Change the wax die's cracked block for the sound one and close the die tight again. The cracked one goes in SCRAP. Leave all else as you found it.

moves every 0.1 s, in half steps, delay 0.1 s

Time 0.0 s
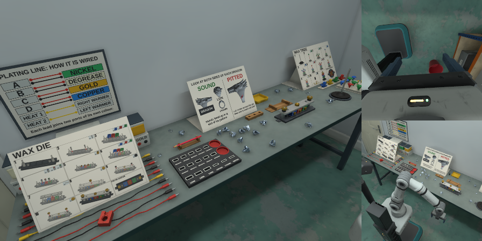C532 R743630410499600500582501557110e691513360

hold
B503500500
B510500500
B521500500
B531500500
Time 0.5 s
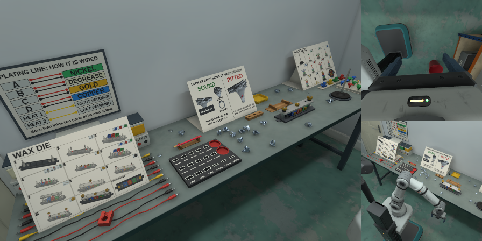C532 R741630414499600500582501557110e689513364

B540500500
B547500500
B552500500
B554500500
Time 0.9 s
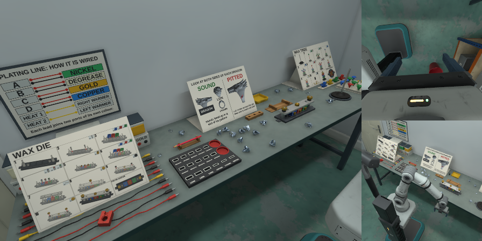C532 R730630429499600500582501557110e679513379

B555500500
B553500500
B549500500
B542500500
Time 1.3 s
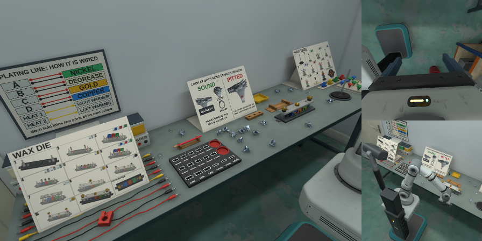C532 R718630447500600500582501557110e666513396

B534500500
B523500499
B512500499
hold
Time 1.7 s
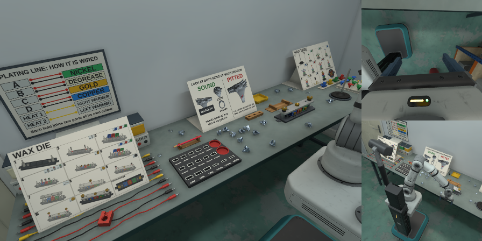C532 R712630455500600500582501557110e661513405

hold
hold
R482486518500500500460 B500500500
R461470538500500500460
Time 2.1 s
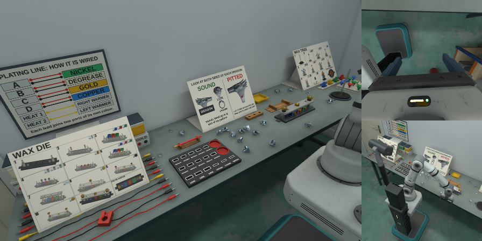C532 R711630456499600500582501557110e660513405

R442456558500502500460
R432450565500502500460
R428446569500502500460
R425444573500502500460
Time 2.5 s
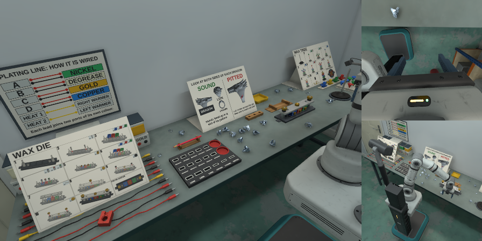C532 R698620469500600499583500556079e653511404

R425444573501502502463
R427444572
R427444572501502502500
R427446572
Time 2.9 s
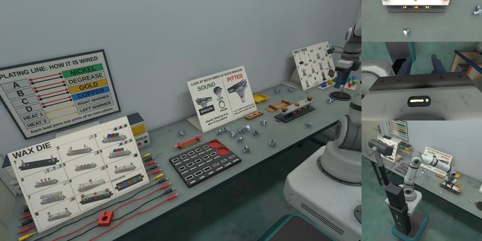C532 R683608483500600500584500555043e648511406

R427446572
R427446572501502502500
R427446572
R431446570500502500500
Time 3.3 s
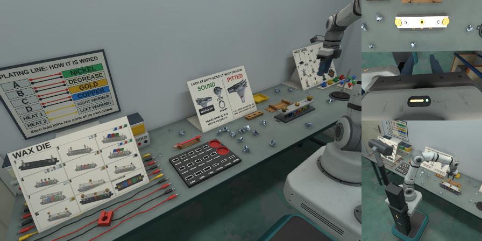C532 R668597498500600500584500554042e645512411

R440452561
R451462548
R472480528
hold
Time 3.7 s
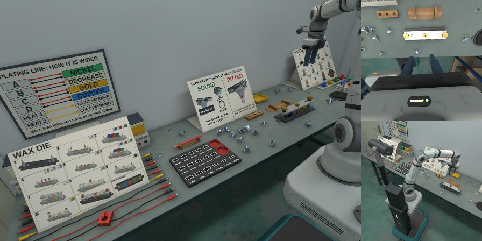C532 R657589508501600499585500553042e643514417

hold
hold
hold
R492520497503540501500
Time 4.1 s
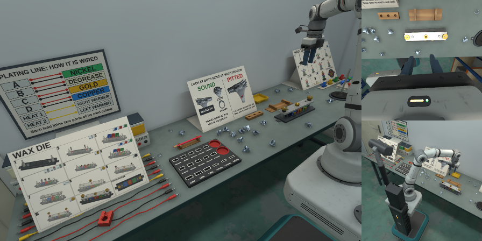C532 R657589508500600499585500553042e643514417

R482540496503582501500
R476554492500604500500
R476556492500608500500
R476558492501612502500
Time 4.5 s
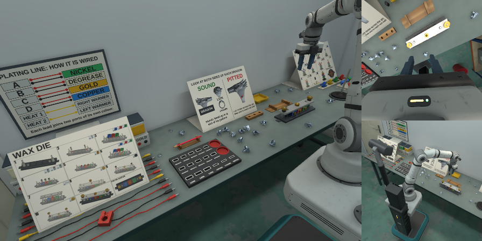C532 R653599507501600500600499491042e642514418

R476556492501612502500
R476558492501612502500
R477558494501612502500
R476558492501612502500
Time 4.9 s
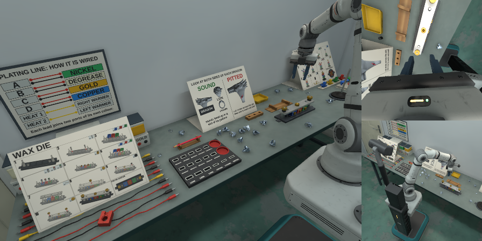C532 R648611505500600500563500422042e641515420

R476556492501612502500
R476556492501612502500
R474556493501612502500
R474558493500614500500
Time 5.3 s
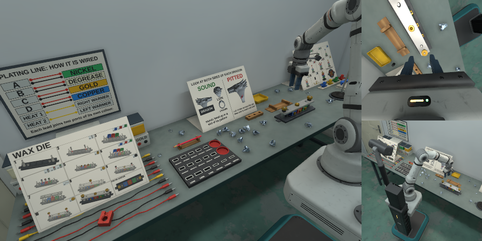C532 R643623504500600500489500401042e640516423

R477558494500614500500
R476562492501612502500
R476564492501610502500
R478568493501598502500
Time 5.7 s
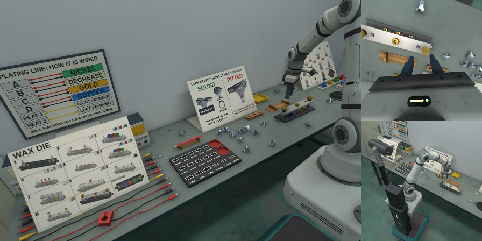C532 R638636502500600500421500439042e638519429

R482568496501580502500
R490548498501548502500
R497522499
hold
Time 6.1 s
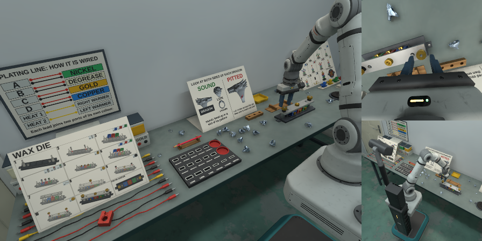C532 R636646501500600500404500473042e637522434

R502500499500500500500
R500500500
hold
R500502500
R501518497
R503532496
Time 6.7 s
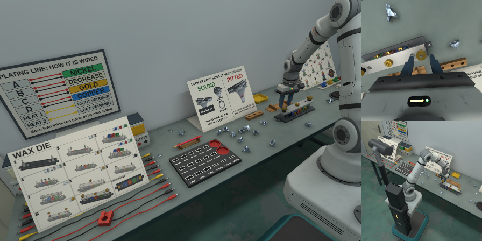C532 R636646501500600500404500473042e637522435

R503528496
R502514499
hold
hold
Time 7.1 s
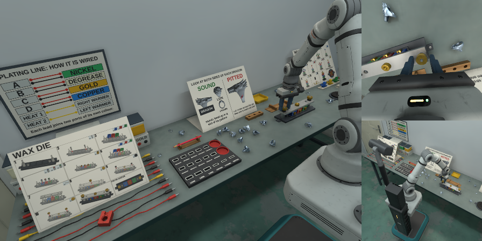C532 R636651501500600500404500473042e637524437

R500500500500500500476
hold
hold
hold
hold
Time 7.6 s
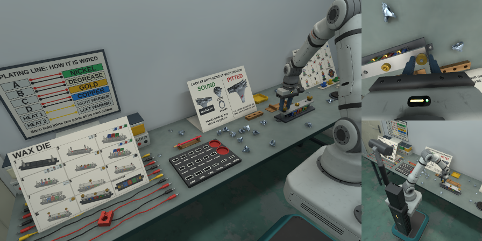C532 R636651501500600500404500473029e637524437

hold
hold
hold
R500500500499454498500
R500500500499408498500
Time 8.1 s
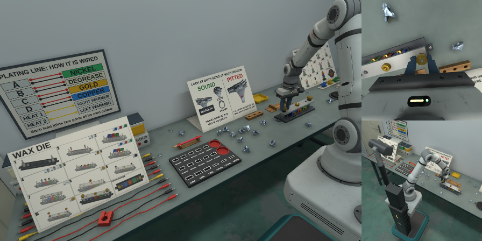C532 R636651501500600500407500463028e637524437

R500500500500386500500
R500500500502384499500
R500500500502384499500
R500500500499384498500
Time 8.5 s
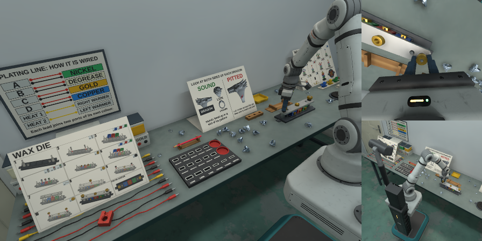C532 R636651501500600500464500407028e637524437

R500500500499384498500
R500500500500384500500
R500500500500384500500
R500500500500384500500
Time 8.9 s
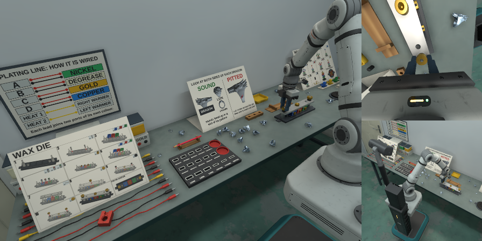C532 R636651501500600500543500410028e637524437

R500500500500384500500
R500500500500384500500
R500500500499384498500
R500500500501384497500
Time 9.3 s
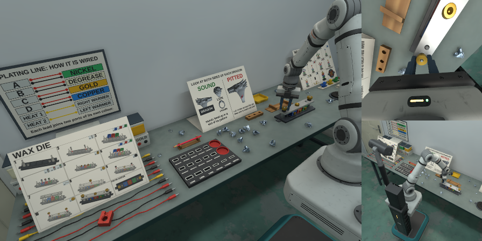C532 R636651501500600500596500471028e637524437

R500500500502384499500
R500500500500384500500
R500500500499384498500
R500500500499384498500
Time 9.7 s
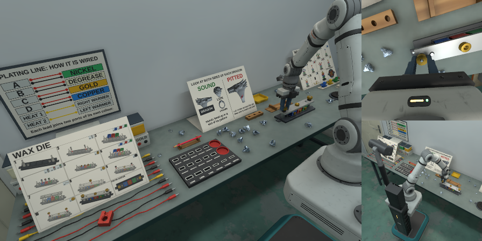C532 R636651501500600500587500550027e637524437

R500500500499384498500
R500498500501384497500
R500498500501384497500
R500498500501384497500
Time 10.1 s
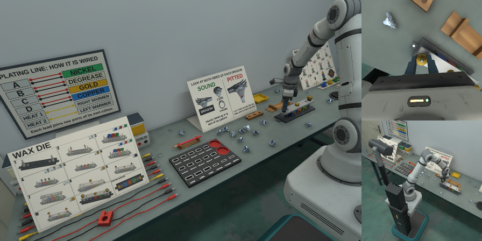C532 R636651501500600500522500597027e637524437

R500498500501384497500
R500498500502384499500
R500498500502384499500
R500498500502384499500
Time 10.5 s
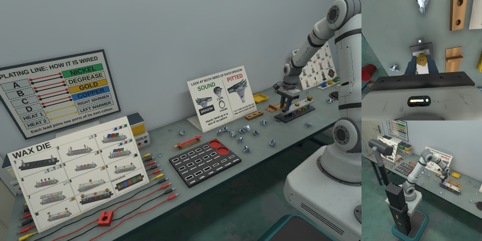C532 R636651501500600500444500583027e637524437

R500498500502384499500
R500498500502390499510
R500498500502428499508
hold
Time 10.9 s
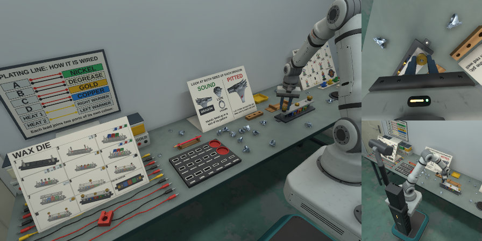C532 R636651501500600500403500526035e637524437

R500500500
R500500500500508500500
R500500500500548500500
R500500500500592500500
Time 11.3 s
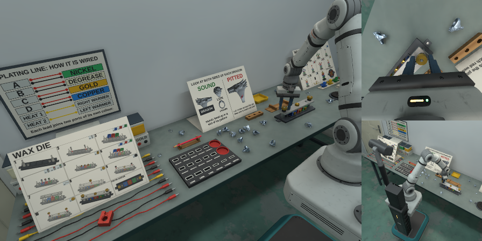C532 R636651501500600500407500536035e637524437

R500500500500616500500
R500500500500620500500
R500500500501620502500
R500500500501620502500
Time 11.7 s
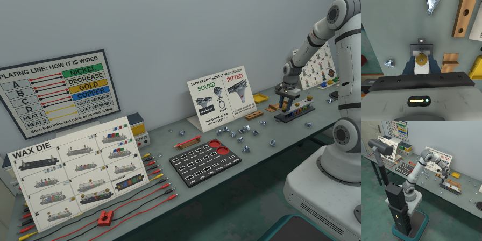C532 R636651501500600500464500593035e637524437

R502500499501622502500
R500500500498622501500
R500500500498620501500
R500500500500620500500
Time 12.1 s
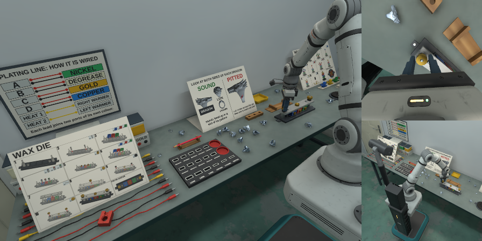C532 R636651501500600500547500588035e637524437

R500500500500620500500
R500498500501622502500
R500500500501622502500
R502500499501620502500
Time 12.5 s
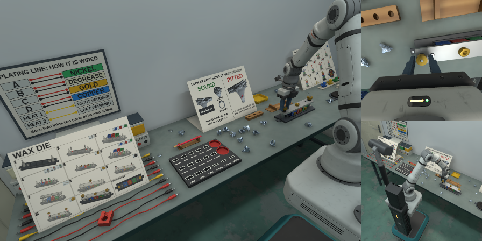C532 R636651501500600500598500522035e637524437

R500500500500620500500
R500498500500620500500
R499500498501620502500
R500500500501622502500
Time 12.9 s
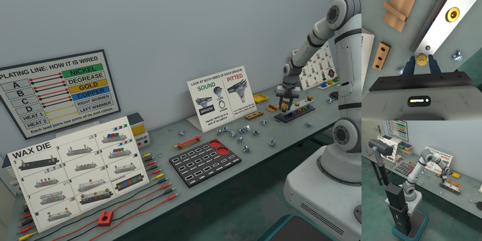C532 R636651501500600500581500441035e637524437

R500500500501622502500
R500500500501620502500
R500498500501620502500
R500498500498614501500
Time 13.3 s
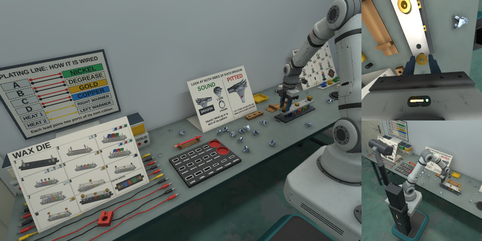C532 R636651501500600501508501400035e637524437

R500500500498574501500
R500500500500530500483
hold
hold
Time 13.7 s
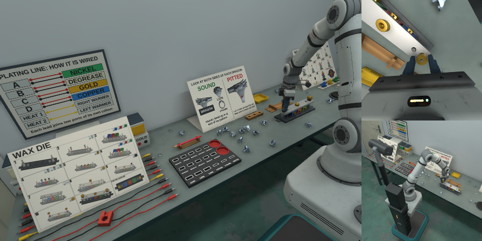C532 R636651501500600500475500403028e637524437

R500500500
hold
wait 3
R500500500500452500500
R500500500500404500500
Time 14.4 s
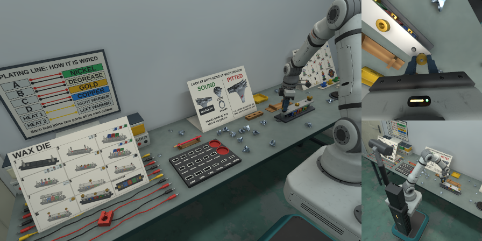C532 R636651501500600500486500401027e637524437

R500500500500380500500
R500500500500380500500
R500500500499380498500
R500500500501380497500
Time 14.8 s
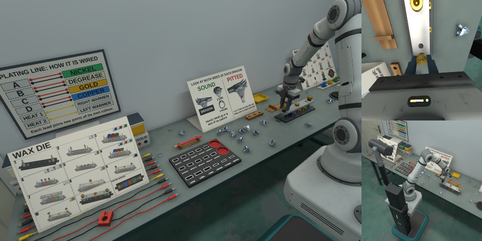C532 R636651501500600500565500424027e637524437

R500500500501378497500
R500500500499378498500
R500500500499378498500
R500500500499380498500
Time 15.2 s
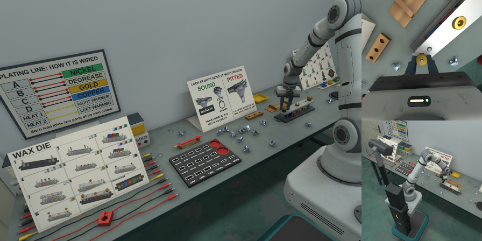C532 R636651501500600500600500500027e637524437

R500500500501380497500
R500500500501378497500
R500500500501378497500
R500500500501380497500
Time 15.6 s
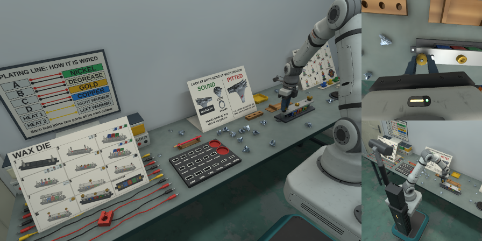C532 R636651501499600500566501576027e638524437

R500500500501380497500
R500500500501378497500
R500500500501378497500
R500500500502380499500
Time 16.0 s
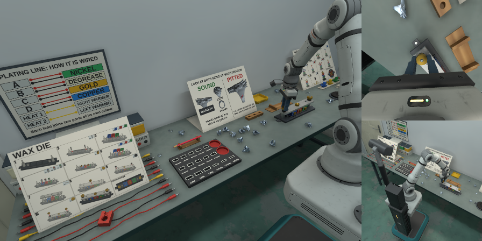C532 R636650501500600500486500599027e637524437

R500500500502380499500
R500500500502378499500
R500500500502378499500
R500500500502388499510
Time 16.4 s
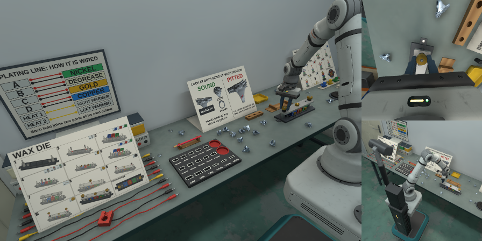C532 R636650501500600500416500554027e637524437

R500500500502428499508
R500500500502470499500
hold
R500498500500508500500
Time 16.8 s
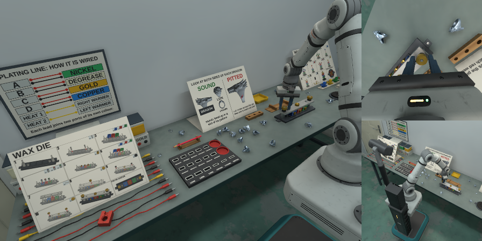C532 R636650501500600500403500524035e637524437

R500500500500548500500
R500500500500592500500
R500500500501616502500
R500498500501620502500
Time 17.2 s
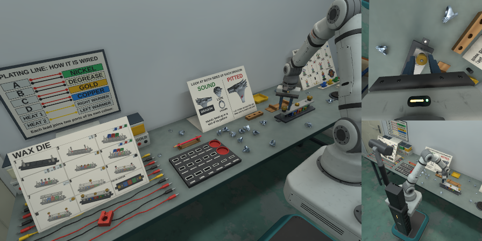C532 R636650501500600500429500570035e637524437

R502500499500622500500
R500500500500622500500
R500500500501620502500
R500500500501620502500
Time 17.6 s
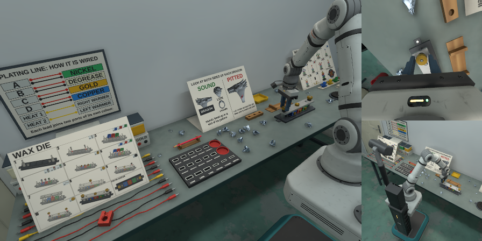C532 R636650501500600501506499600035e637524437

R500500500499620503500
R500500500498620501500
R500500500500622500500
R500498500500622500500
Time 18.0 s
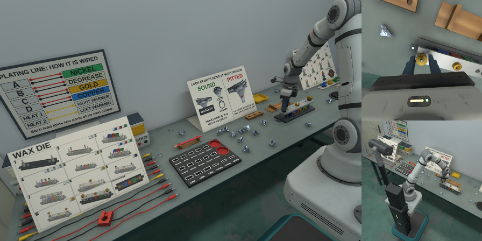C532 R636651501500600500579500561035e637524437

R500498500501620502500
R500500500501620502500
R499500498501620502500
R500500500500622500500
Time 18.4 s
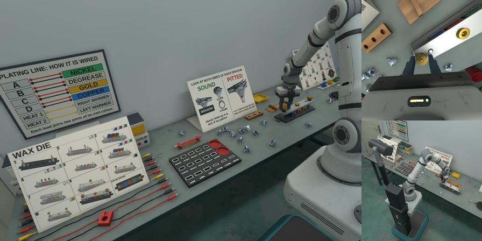C532 R636650501500600501598500480035e637524437

R500500500498622501500
R500500500499620503500
R500500500501620502500
R502498499500620500500
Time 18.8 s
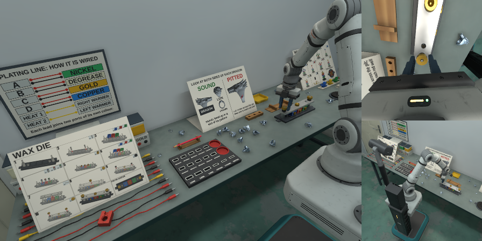C532 R636650501500600500549500413035e637524437

R500500500500620500500
R500500500501614502500
R500500500501574502500
R500498500500530500483
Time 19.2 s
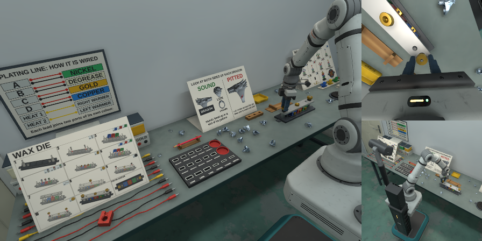C532 R636650501500600500478500403035e637524437

R500500500
hold
R500500500
R500500500500492500500
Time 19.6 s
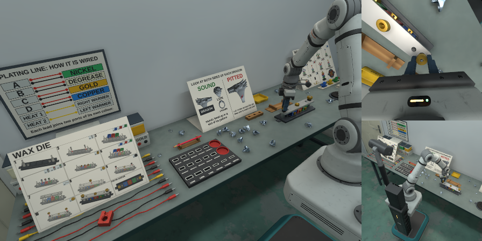C532 R636650501500600500475500403028e637524437

R500500500500452500500
R500500500500408500500
R500500500500384500500
R500500500500380500500
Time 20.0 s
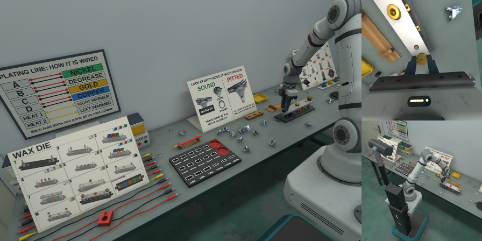C532 R636650501500600500528500404028e637524437

R500500500502380499500
R500500500501380497500
R500500500499378498500
R500500500499378498500
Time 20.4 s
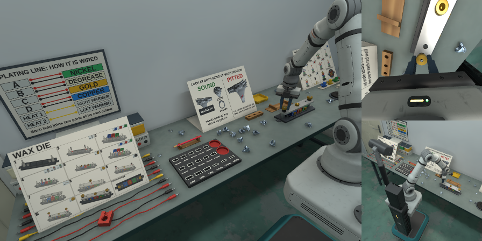C532 R636650501500600500591500458027e637524437

R500500500499378498500
R500500500499380498500
R500500500499380498500
R500500500501380497500
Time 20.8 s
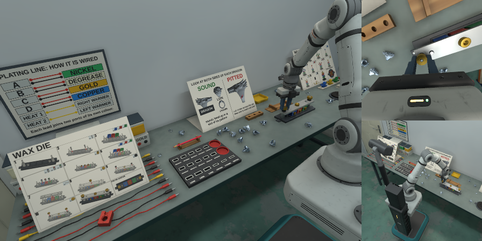C532 R636650501499600500591501541027e638524437

R500500500501378497500
R500500500501378497500
R500500500501378497500
R500500500501380497500
